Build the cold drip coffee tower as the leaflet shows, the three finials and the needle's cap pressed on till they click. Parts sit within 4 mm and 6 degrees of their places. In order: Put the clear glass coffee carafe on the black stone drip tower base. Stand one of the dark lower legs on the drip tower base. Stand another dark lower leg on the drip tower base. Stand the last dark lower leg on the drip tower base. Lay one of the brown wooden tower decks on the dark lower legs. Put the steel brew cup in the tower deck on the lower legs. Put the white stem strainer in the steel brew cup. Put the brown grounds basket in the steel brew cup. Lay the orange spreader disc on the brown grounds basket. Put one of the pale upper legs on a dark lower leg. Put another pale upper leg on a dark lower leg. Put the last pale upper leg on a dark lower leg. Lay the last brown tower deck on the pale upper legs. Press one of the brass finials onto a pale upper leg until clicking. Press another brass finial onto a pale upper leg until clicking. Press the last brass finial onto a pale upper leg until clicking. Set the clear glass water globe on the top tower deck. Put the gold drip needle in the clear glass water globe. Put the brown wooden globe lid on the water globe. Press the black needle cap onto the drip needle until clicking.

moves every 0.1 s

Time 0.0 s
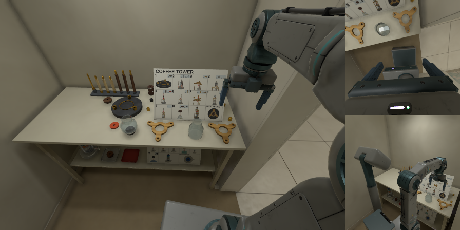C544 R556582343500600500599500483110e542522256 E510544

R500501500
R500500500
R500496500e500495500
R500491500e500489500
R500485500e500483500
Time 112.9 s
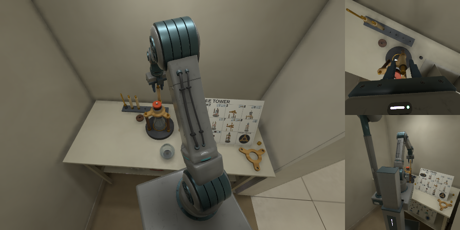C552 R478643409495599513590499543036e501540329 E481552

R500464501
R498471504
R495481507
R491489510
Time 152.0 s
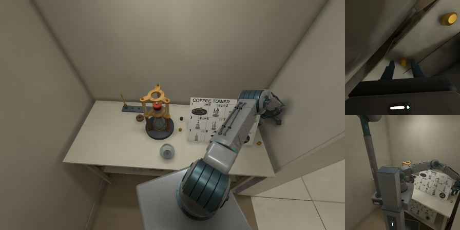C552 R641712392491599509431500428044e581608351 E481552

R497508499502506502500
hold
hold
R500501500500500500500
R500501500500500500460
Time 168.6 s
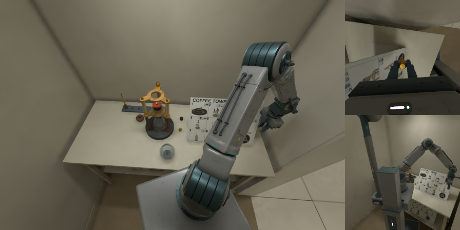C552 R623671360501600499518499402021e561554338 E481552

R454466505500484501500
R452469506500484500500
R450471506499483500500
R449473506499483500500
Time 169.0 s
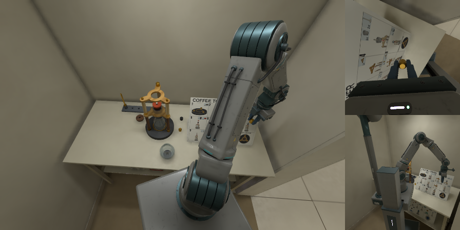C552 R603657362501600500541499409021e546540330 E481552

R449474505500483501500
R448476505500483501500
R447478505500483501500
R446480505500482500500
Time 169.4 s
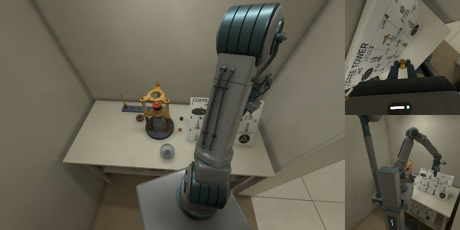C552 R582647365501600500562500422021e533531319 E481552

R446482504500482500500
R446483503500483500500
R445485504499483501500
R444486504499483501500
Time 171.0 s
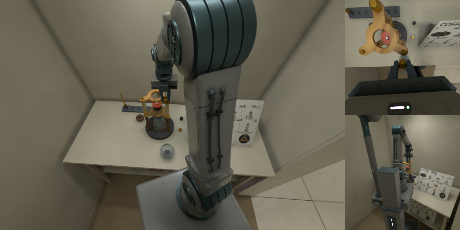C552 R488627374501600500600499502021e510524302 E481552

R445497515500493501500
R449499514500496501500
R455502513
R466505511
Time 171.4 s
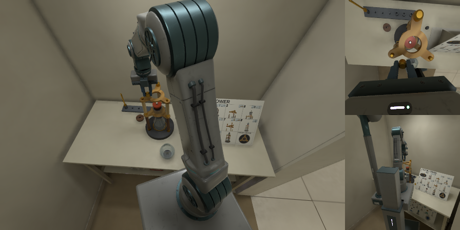C552 R467626380501600500600499509021e501528310 E481552

R477509507
R488509504
R495505501
hold
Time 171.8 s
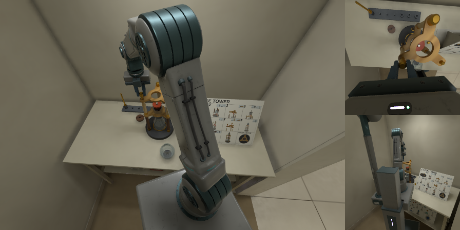C552 R460629382500600500600500509021e497531313 E481552

hold
hold
R501502501
R501504501
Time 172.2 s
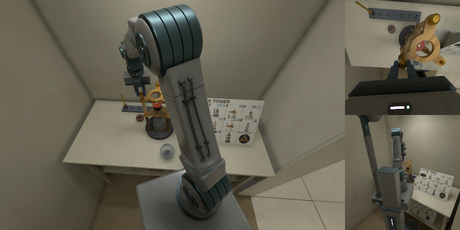C552 R460629382500600500600500509021e498531313 E481552

R501506501
R501507500
R500506500
R500506500
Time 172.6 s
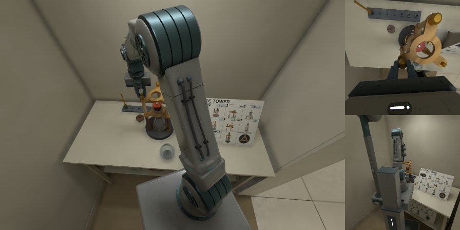C552 R460631382500600500600500509021e497532314 E481552

R500506500
R500507500
R500506500
R500506499
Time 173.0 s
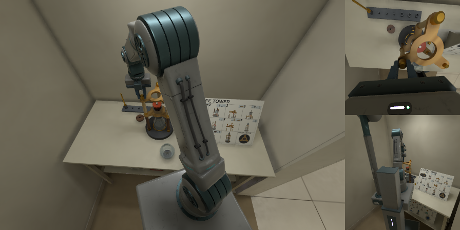C552 R460633382500600500600500509021e497532315 E481552

R500506499
R500507500e495501499
R500507500e495501499
R500509500e497502501
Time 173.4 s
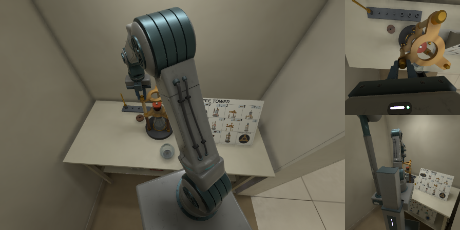C552 R460634383500600501600500509021e495533315 E481552

R501511500
R501513500
R501514499
R500514500
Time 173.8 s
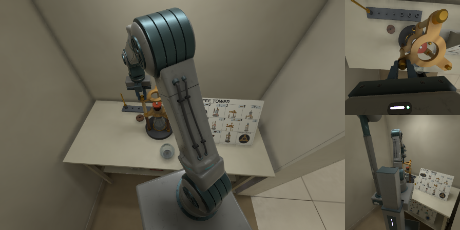C552 R460636383500600501600500509021e495533315 E481552

R500501501
R500501500
hold
hold
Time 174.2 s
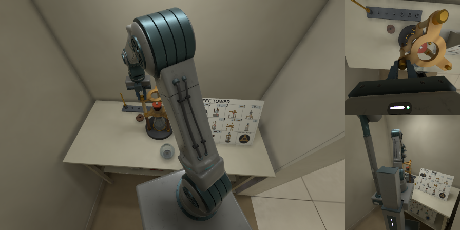C552 R460635382500600500600500509021e495533315 E481552

hold
hold
R501501500500500500515
hold
hold
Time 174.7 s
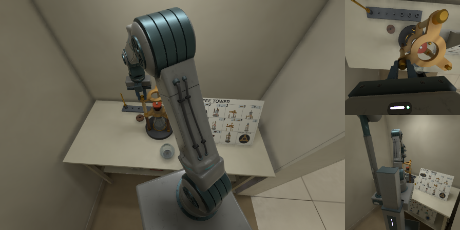C552 R460636382500600500600500509021e495533315 E481552

hold
hold
hold
hold
hold
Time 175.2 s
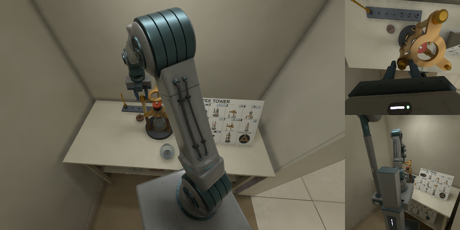C552 R460636382500600500600500509036e495533315 E481552

R500489499500497499500
R500476499500494499500
R505466499501490500500
R511466500501487501500
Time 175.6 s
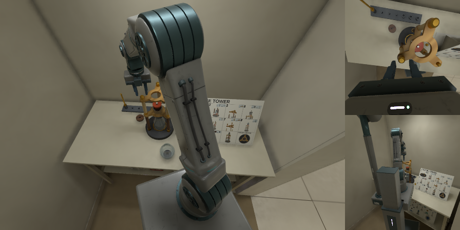C552 R462625382500600501598499520036e498530312 E481552

R518471501502486501500
R524480501502486500500
R531489502501484500500
R536495503501483500500
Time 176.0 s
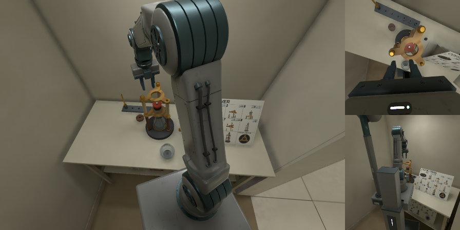C552 R472617383499600503591499541036e505526307 E481552

R538502504501482501500
R538506504502482501500
R537510504502481501500
R536512504502481501500
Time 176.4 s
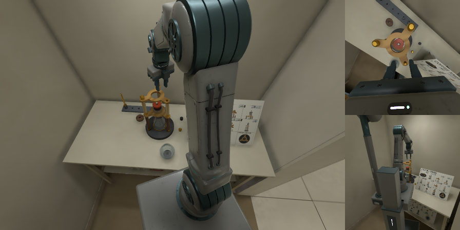C552 R488619384496600505577500564036e512525305 E481552

R534516504501481501500
R532520505501481501500
R530525505501481501500
R527530505502482501500
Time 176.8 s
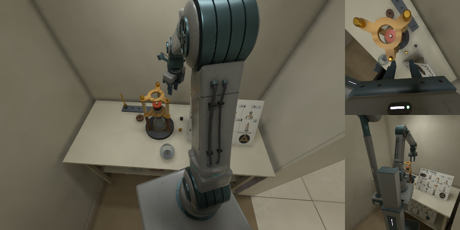C552 R501628386493600505557500582036e516525307 E481552

R521536504502482501500
R515540503501481501500
R510544503501482501500
R507546501501484502500
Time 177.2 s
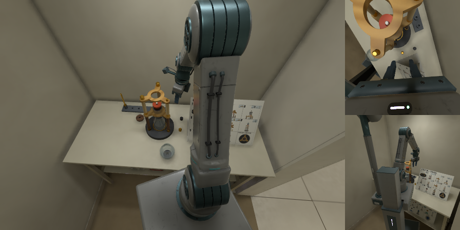C552 R507642387490599504537499593036e518529317 E481552

R503544500500487501500
R501541499500491500500
R500538499500494499500
R500535498500495499500
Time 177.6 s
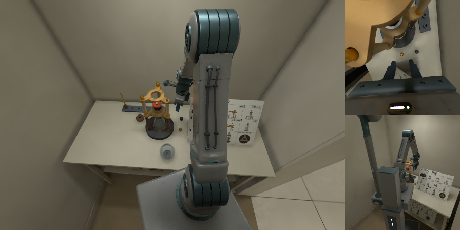C552 R507661387489599502522500598036e519536328 E481552

R501533499500496498500
R502532499
R501531498500499498500
R501531498
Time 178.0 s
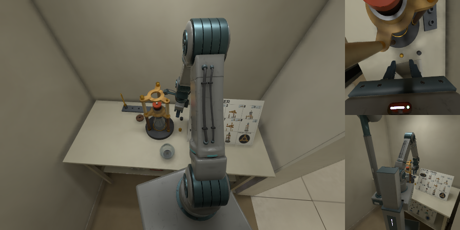C552 R508674386492600502518500598036e519542337 E481552

R501531498500501498500
R502531498
R502531498500502498500
R502531498500503498500
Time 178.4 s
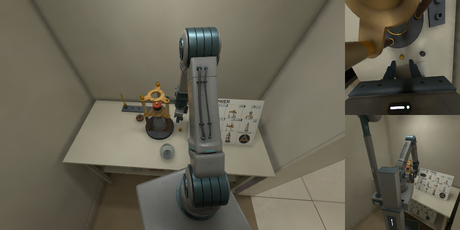C552 R509685386494600502520499598036e517550344 E481552

R502531498499504498500
R502531498499505498500
R503527499499506497500
R502522499500506497500
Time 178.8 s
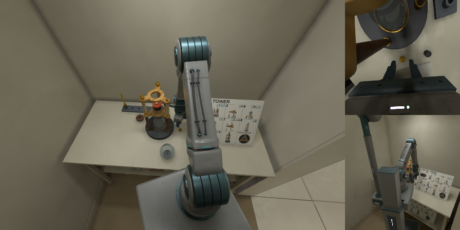C552 R510699385498600501528500596036e514558351 E481552

R501513498
hold
R501501500
hold
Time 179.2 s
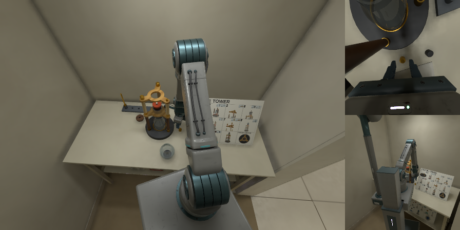C552 R510701385498600501530499595036e512560353 E481552

R500503500500501500506
R502511499499505499500
R503520499498509498500
R504526499498511497500
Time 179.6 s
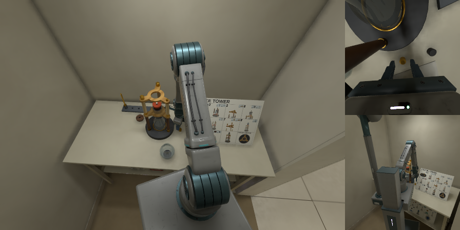C552 R511706384500600499538500593042e511564355 E481552

R505526498498512496500
R506522498498512496500
R504516498499510497500
R502509499499506498500
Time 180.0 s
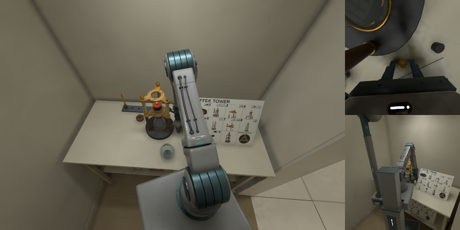C552 R513714383505600497552500586042e506572358 E481552

hold
hold
hold
R501501500500500500460
R500501500500500500460
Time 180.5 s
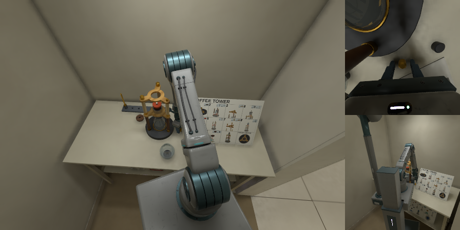C552 R513714384505600496552500585040e505573358 E481552

R500501500500500500460
hold
R499495500501496501500e500492496
R496485501502490503500
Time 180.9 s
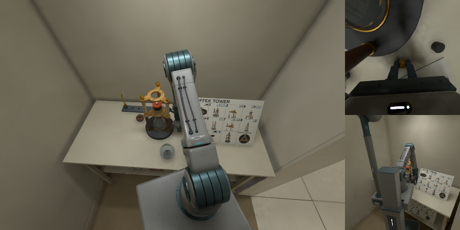C552 R513714384505600496552501585021e505572358 E481552

R494476502503486504500
R495472502502485505500
R495472503502487505500
R496472502501489504500
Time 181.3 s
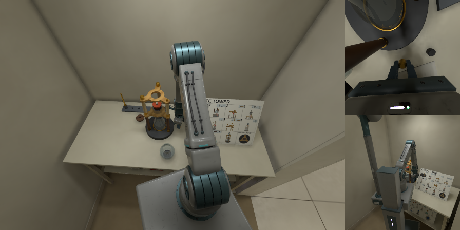C552 R511704385500600500534500594021e511562353 E481552

R496471502501491503500
R497471502501493503500
R498471502501495503500
R498472502500496503500
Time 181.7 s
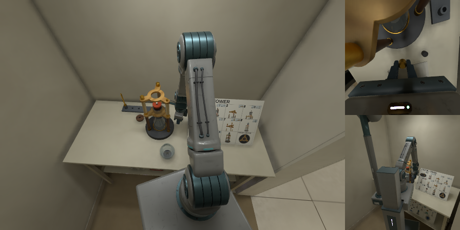C552 R509690386494600502522499597021e516552347 E481552

R498472502500497502500
R498472502500498502500
R499471501
R499471501500499502500
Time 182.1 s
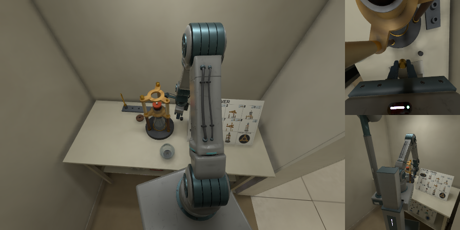C552 R508677386492600502519500598021e519545340 E481552

R499471501
R499471502500501501500
R499470502500502501500
R499469501501504502500
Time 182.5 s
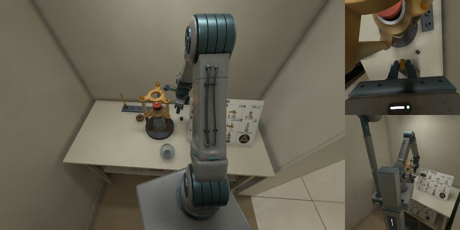C552 R508666387490599502520500598021e520538332 E481552

R499467501501505502500
R499465501500505501500
R500462501499507499500
R501459501499509497500
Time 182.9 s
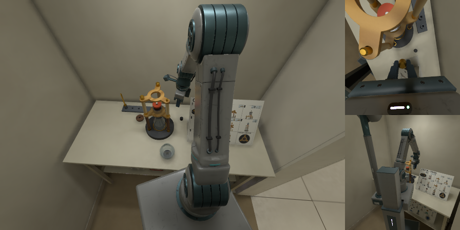C552 R508650387489599504528500596021e520531322 E481552

R501456499498512496500
R500453498498514495500
R499454497497515495500
R496458495497514495500
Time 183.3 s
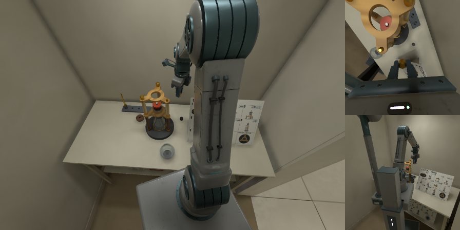C552 R508630387496600503546499589021e518526311 E481552

R493469493497511496500
R490480492498509497500
R486489491498507498500
R481494490498507498500
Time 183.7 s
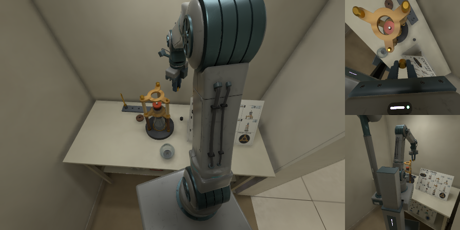C552 R504620384501600500558500582021e516524305 E481552

R478499490498507498500
R479505492498507498500
R483511494499506498500
R487516496499505498500
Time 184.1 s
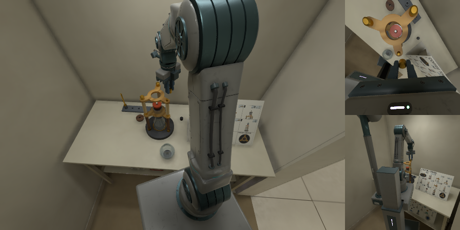C552 R495621380504600497566499575021e514525305 E481552

R491518497499503499500
R494519499499502500500
R497516500
R499509500
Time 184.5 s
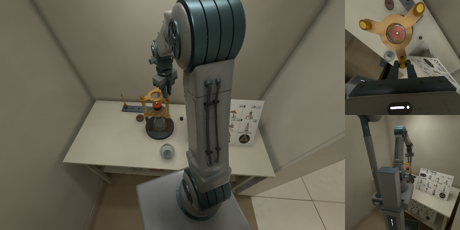C552 R493627379505600496568500573021e511526309 E481552

hold
hold
hold
R501502500
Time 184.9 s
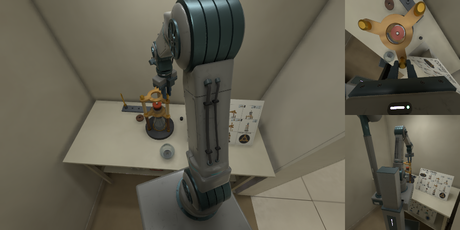C552 R492629379505600496568500573021e511526309 E481552

R501504500
R501506500
R500507500500500499500
R500507500e495501501
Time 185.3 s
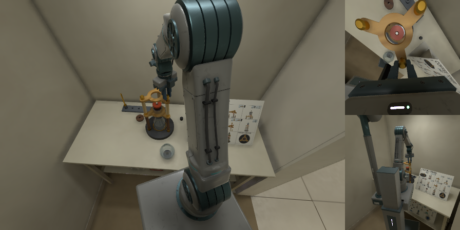C552 R493631379505600496568499573021e511527310 E481552

R500507500
R500507500
R500507500
R500507500
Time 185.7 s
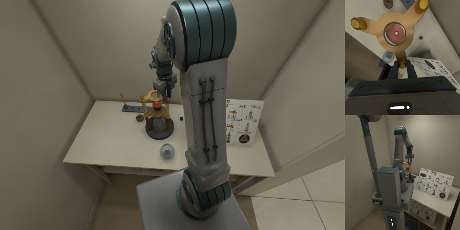C552 R493633379506600496568499573021e510527311 E481552

R500506500
R500506500
R500508500
R500510500
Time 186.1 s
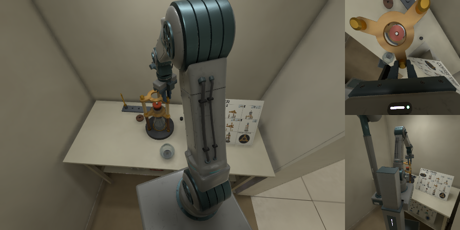C552 R492634380505600496568499573021e509528312 E481552

R500512500
R501513500
R501515500
R500501501
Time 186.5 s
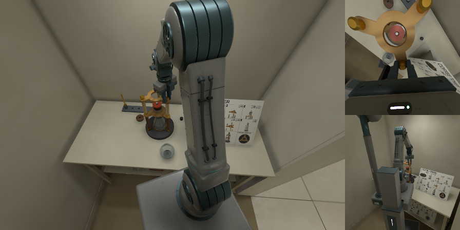C552 R492636380505600496568500573021e509528313 E481552

hold
hold
hold
hold
hold
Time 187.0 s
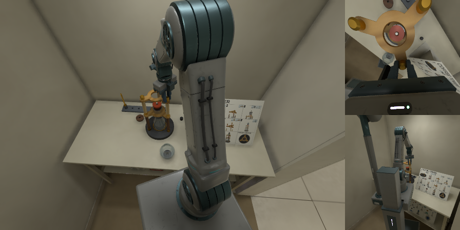C552 R492635379505600496568499573021e509528312 E481552

hold
R501501499500500500540
R501501499500500500540
R501501500500500500540
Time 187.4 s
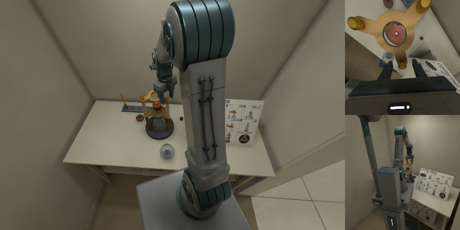C552 R493635379505600496568500573061e509528312 E481552

R500501500500500500524
hold
hold
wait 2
R500493499
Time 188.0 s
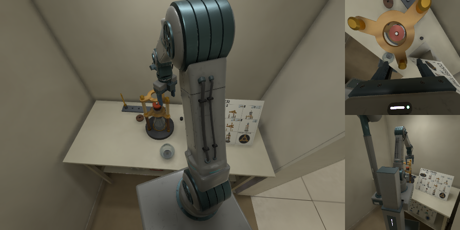C552 R493635379505600496568500573078e509528312 E481552

R500485498
R501483493
R502488489500501500500
R504493482
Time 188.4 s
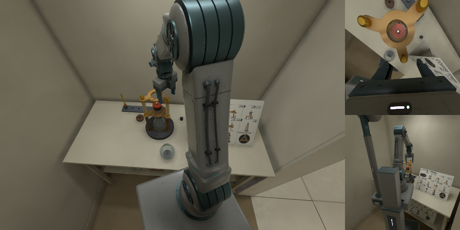C552 R493629377505600496568499573078e511526307 E481552

R505497477499502499500
R504504472499503499500
R502514469499504499500
R499526466498506499500
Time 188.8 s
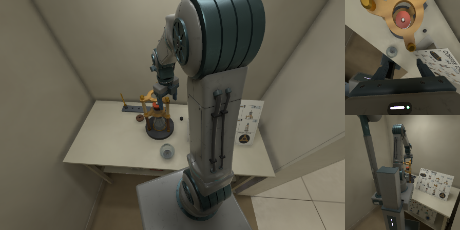C552 R494630366506600495571499570078e513523300 E481552

R496536464498507498500
R494543465497508498500
R494546468497508498500
R495549471497508499500
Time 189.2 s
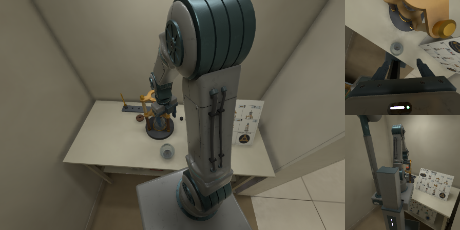C552 R493647351508599491579500562078e510524302 E481552

R496551475498508499500
R498552478498508499500
R500551481498507499500
R501546485498506499500
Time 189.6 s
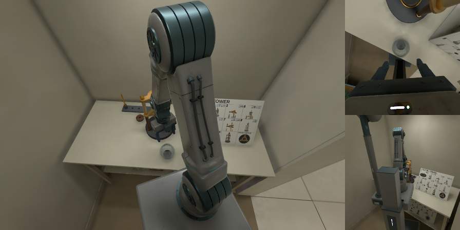C552 R492668342508599486585500553078e501531315 E481552

R501540488499505499500
R500531493
R501522496500501500500
R500512499
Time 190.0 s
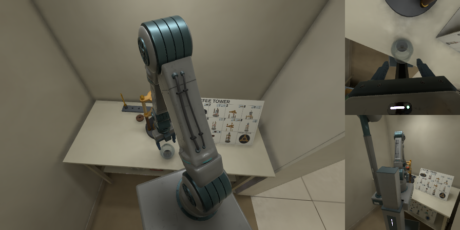C552 R492680338509598485587500549078e495539326 E481552

hold
R500501500
hold
hold
hold
